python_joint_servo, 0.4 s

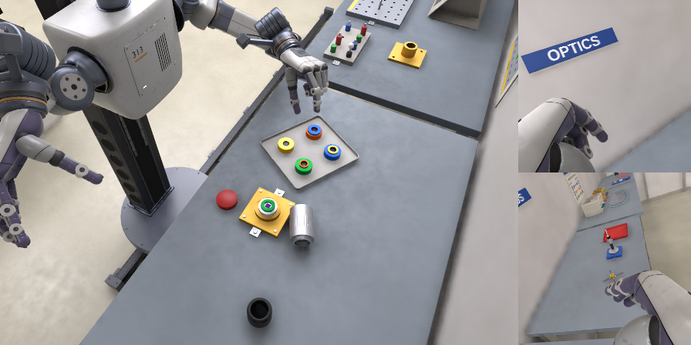R joints 34 117 6 128 -106 97 -34, 397 -484 411, 81 -12 -57, -19 -98 -7, 96, tips 15 -12 123, 21 106 124, 4 106 125, -13 107 122, -28 104 102. L joints 55 28 -38 124 32 -67 47, 560 11 251, 46 -49 -74, -73 26 -63, 36, tips 15 -9 125, 16 -78 126, 6 -44 73, -10 -40 65, -21 -39 59. Torso joints 636. Base. Camera 758 -588 842, -28 52 -80, 88 47 0
right.servo_j([0.597, 2.043, 0.096, 2.226, -1.846, 1.691, -0.585])
right.gripper.move(0.096)
right.move_thumb(0.015, -0.012, 0.123)
right.move_index(0.021, 0.106, 0.124)
right.move_middle(0.004, 0.106, 0.125)
right.move_ring(-0.013, 0.107, 0.122)
right.move_little(-0.028, 0.104, 0.102)
left.servo_j([0.955, 0.494, -0.671, 2.169, 0.558, -1.168, 0.823])
left.gripper.move(0.036)
left.move_thumb(0.015, -0.009, 0.125)
left.move_index(0.016, -0.078, 0.126)
left.move_middle(0.006, -0.044, 0.073)
left.move_ring(-0.010, -0.040, 0.065)
left.move_little(-0.021, -0.039, 0.059)
torso.move(0.636)
base.move(0.000, 0.000, 0.000)

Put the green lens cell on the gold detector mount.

left.servo_j([1.021, 0.660, -0.823, 2.124, 0.823, -0.931, 0.305])
left.gripper.move(0.043)
left.move_thumb(0.015, -0.006, 0.124)
left.move_index(0.016, -0.087, 0.126)
left.move_middle(0.006, -0.044, 0.075)
left.move_ring(-0.010, -0.040, 0.066)
left.move_little(-0.022, -0.039, 0.060)
